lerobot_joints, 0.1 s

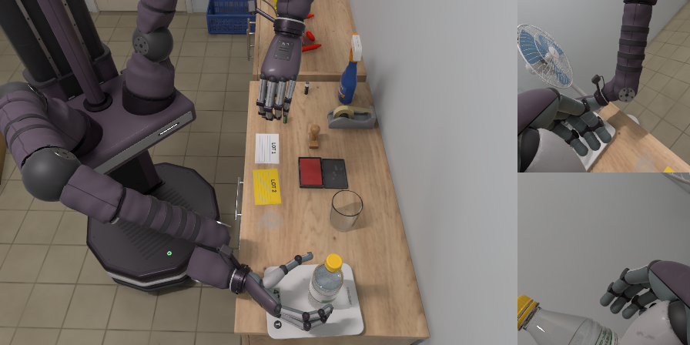R joints 3 70 19 80 -22 -51 69, 839 49 140, 48 87 8, 87 -49 0, 99, tips 15 -15 139, 21 99 141, 4 99 141, -13 100 136, -27 102 120. L joints 20 4 26 98 11 60 -64, 520 230 324, 0 0 -100, -48 88 0, 70, tips 15 1 140, 21 -84 141, 4 -85 141, -13 -85 136, -27 -87 121. Torso joints 506. Camera 957 -222 884, -44 41 -80, 69 73 -1
{"right_j1.pos": 2.7, "right_j2.pos": 70.4, "right_j3.pos": 19.2, "right_j4.pos": 80.1, "right_j5.pos": -22.5, "right_j6.pos": -50.9, "right_j7.pos": 68.8, "right_grip.pos": 87, "right_thumb_x.pos": 15.4, "right_thumb_y.pos": -15.3, "right_thumb_z.pos": 139.4, "right_index_x.pos": 21.1, "right_index_y.pos": 98.9, "right_index_z.pos": 140.5, "right_middle_x.pos": 3.5, "right_middle_y.pos": 99.3, "right_middle_z.pos": 140.9, "right_ring_x.pos": -12.9, "right_ring_y.pos": 99.5, "right_ring_z.pos": 136.1, "right_little_x.pos": -27.3, "right_little_y.pos": 102.5, "right_little_z.pos": 120.4, "left_j1.pos": 20.4, "left_j2.pos": 4.4, "left_j3.pos": 25.6, "left_j4.pos": 97.9, "left_j5.pos": 10.9, "left_j6.pos": 60.4, "left_j7.pos": -63.6, "left_grip.pos": 61, "left_thumb_x.pos": 15.0, "left_thumb_y.pos": 0.5, "left_thumb_z.pos": 139.9, "left_index_x.pos": 21.2, "left_index_y.pos": -84.1, "left_index_z.pos": 140.9, "left_middle_x.pos": 4.1, "left_middle_y.pos": -84.5, "left_middle_z.pos": 140.5, "left_ring_x.pos": -12.6, "left_ring_y.pos": -84.8, "left_ring_z.pos": 136.2, "left_little_x.pos": -27.4, "left_little_y.pos": -87.3, "left_little_z.pos": 121.1, "t1.pos": 505.7}

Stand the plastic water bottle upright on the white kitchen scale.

{"right_j1.pos": 5.2, "right_j2.pos": 65.2, "right_j3.pos": 17.8, "right_j4.pos": 87.8, "right_j5.pos": -24.0, "right_j6.pos": -53.6, "right_j7.pos": 70.6, "right_grip.pos": 88, "right_thumb_x.pos": 15.4, "right_thumb_y.pos": -15.7, "right_thumb_z.pos": 139.4, "right_index_x.pos": 21.1, "right_index_y.pos": 99.4, "right_index_z.pos": 140.5, "right_middle_x.pos": 3.6, "right_middle_y.pos": 99.9, "right_middle_z.pos": 140.8, "right_ring_x.pos": -12.8, "right_ring_y.pos": 100.1, "right_ring_z.pos": 136.0, "right_little_x.pos": -27.1, "right_little_y.pos": 102.6, "right_little_z.pos": 120.4, "left_j1.pos": 20.4, "left_j2.pos": 4.4, "left_j3.pos": 25.6, "left_j4.pos": 97.9, "left_j5.pos": 10.9, "left_j6.pos": 60.4, "left_j7.pos": -63.7, "left_grip.pos": 61, "left_thumb_x.pos": 15.0, "left_thumb_y.pos": 0.7, "left_thumb_z.pos": 139.9, "left_index_x.pos": 21.1, "left_index_y.pos": -84.9, "left_index_z.pos": 140.8, "left_middle_x.pos": 4.2, "left_middle_y.pos": -84.2, "left_middle_z.pos": 140.5, "left_ring_x.pos": -12.5, "left_ring_y.pos": -85.0, "left_ring_z.pos": 136.2, "left_little_x.pos": -27.4, "left_little_y.pos": -87.5, "left_little_z.pos": 121.1, "t1.pos": 505.8}
